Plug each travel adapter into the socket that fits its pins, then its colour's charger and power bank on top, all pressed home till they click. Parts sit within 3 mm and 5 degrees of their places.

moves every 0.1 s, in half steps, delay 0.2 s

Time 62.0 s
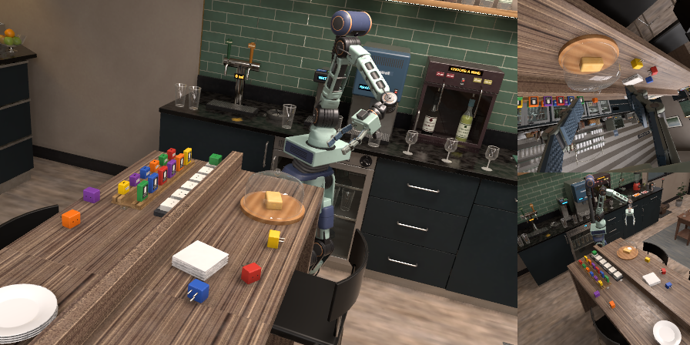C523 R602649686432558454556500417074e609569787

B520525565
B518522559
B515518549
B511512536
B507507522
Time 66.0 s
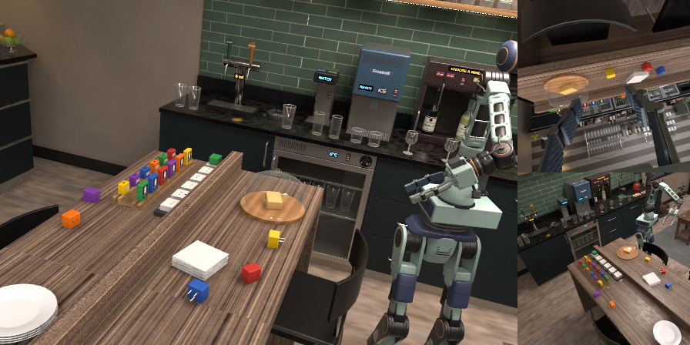C523 R641650591419558510488500401074e715569662

hold
hold
hold
hold
hold
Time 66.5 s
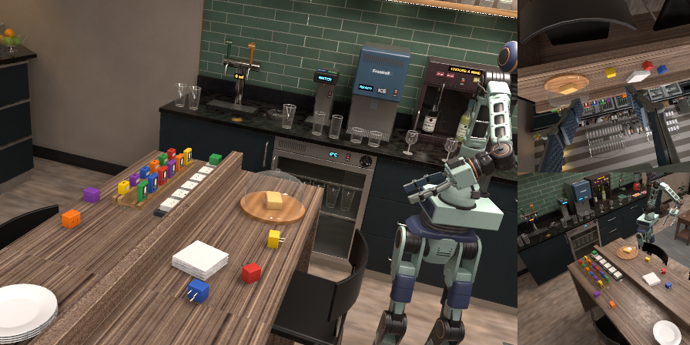C523 R640650590419558511487500401074e715569659

hold
B501500499
B506501495
B514503487
B524504479
B532505472
B540506466
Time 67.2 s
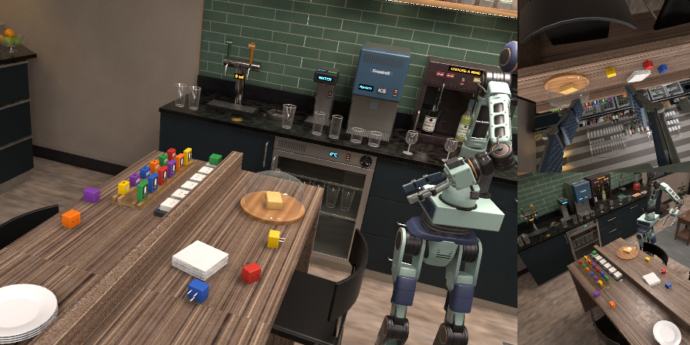C523 R638649589419558512485500401074e715569657

B546508460
B552508455
B558508450
B563509445
B565509443
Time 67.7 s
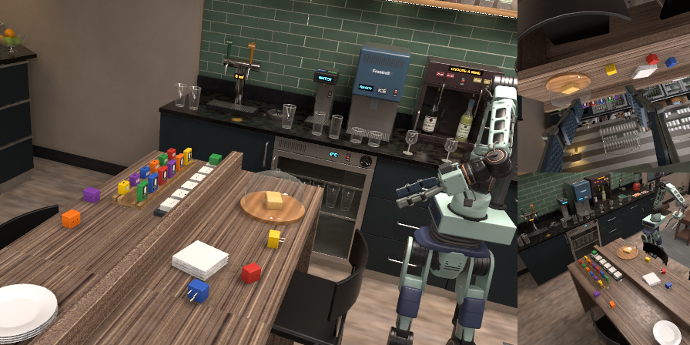C523 R628649579422558523472500404074e712569636

B567509442
B568509441
B568510440
B568509440
B565509443
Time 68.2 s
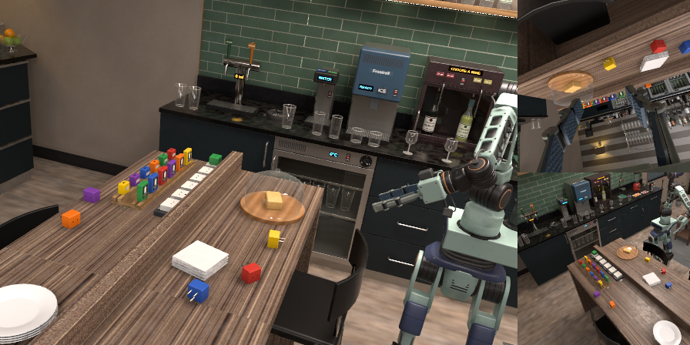C523 R606649566429558541450500414074e700569597

B562509446
B557508451
B552508454
B545507460
B539506466
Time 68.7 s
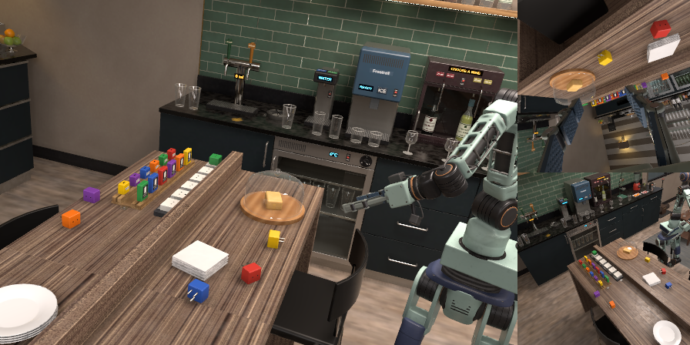C523 R587649559439558554434500425074e687569575

B531505473
B523504480
B514503487
B506501494
hold
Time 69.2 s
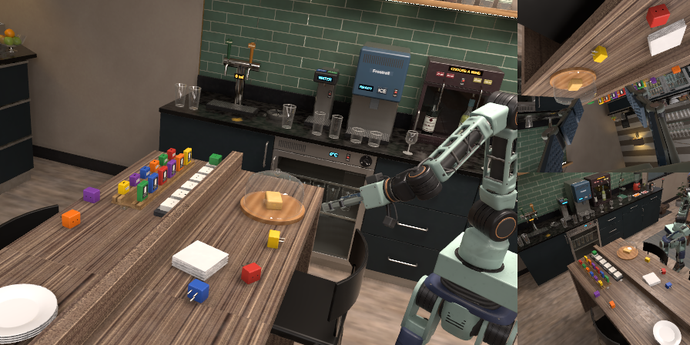C523 R574650557446558561425500433074e675569561

hold
hold
hold
hold
hold
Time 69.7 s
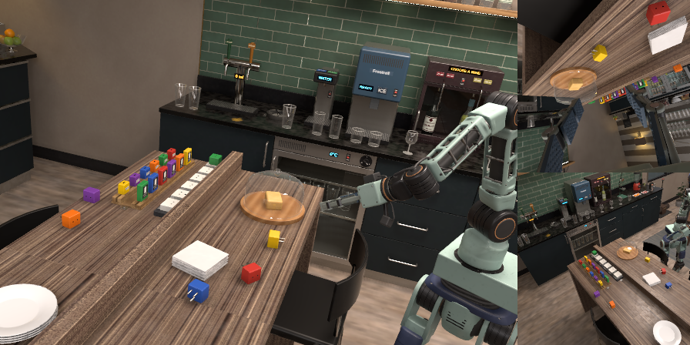C523 R573650557446558561425500434074e675569560

R488498498498500498500
R471498492495500495500
R448502487491500491500
R429510483488500489500
R415522481487500490500
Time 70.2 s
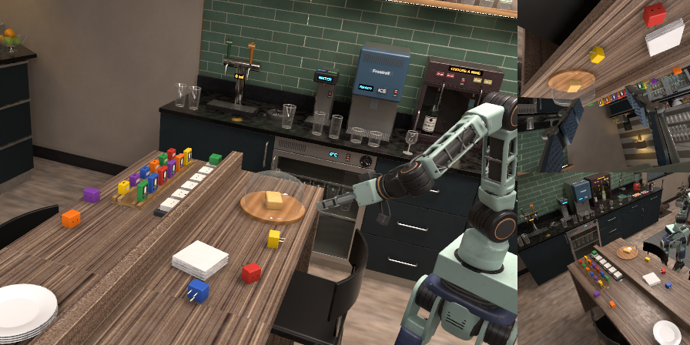C523 R567649555448562559425500434074e670570559

R406534478487498490500
R404544477487498490500
R406552478487498490500
R412558479487498492500
R416564479487498492500
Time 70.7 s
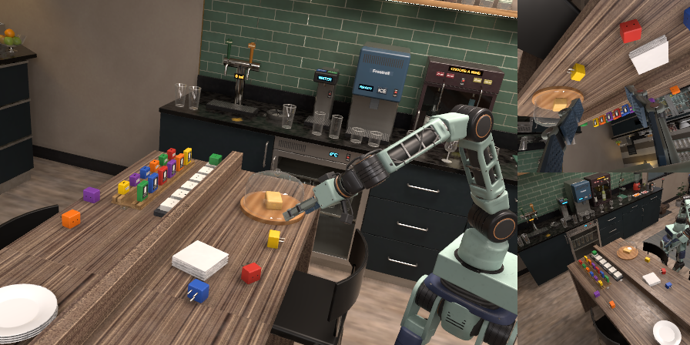C523 R542659550457574551425501434074e646582556

R425574480489498493500
R433580485491498493500
R448580487491498495500
R460576491492498497500
R477558493e472538504
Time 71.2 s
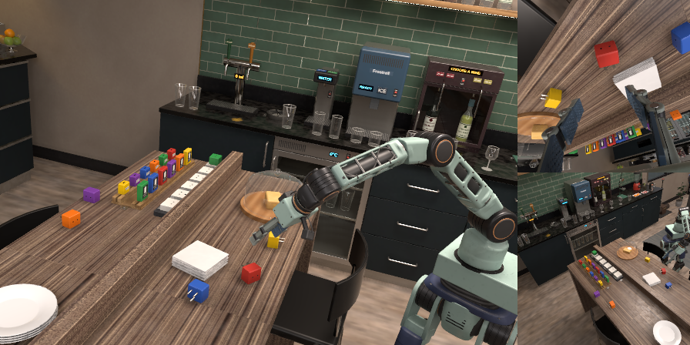C523 R523680545463582543425501434074e627603553

R489538495498500498500
R496518497
hold
hold
hold
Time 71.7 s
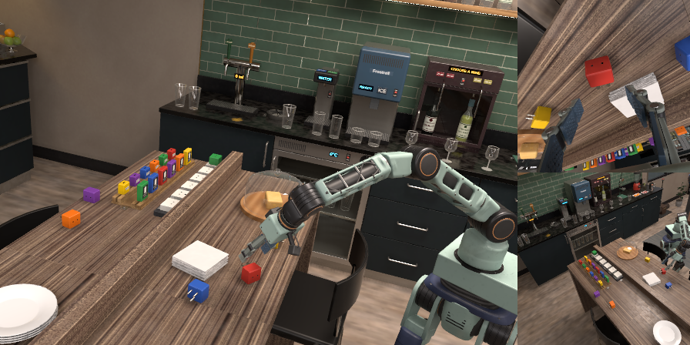C523 R520689544465584541425501434074e622610553

hold
hold
R500500502
R500502502
hold
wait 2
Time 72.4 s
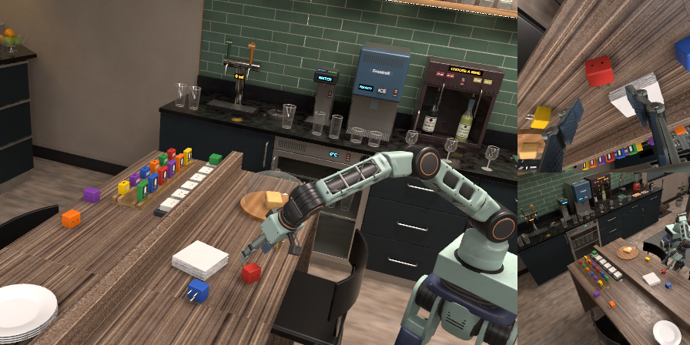C523 R520689544464584541425500434074e622609553

R502502500505500505500
R502506498512500511500
R503510494518502516500
R503514492523504521500
R503514492525504523500
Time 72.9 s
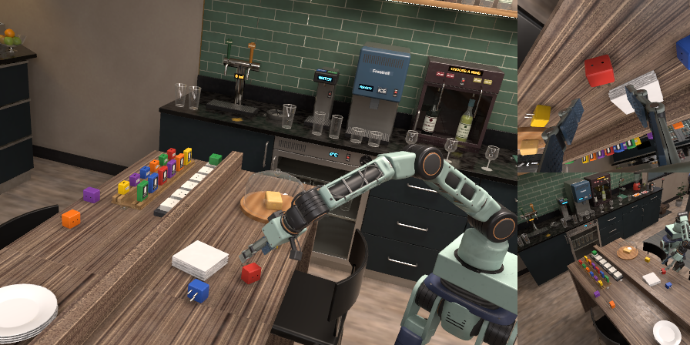C523 R520690544460579546425500434074e623608551

R503516494525502521500
R501524496521502517500
R501534496514502512500
R502544498
R500546500502500502500
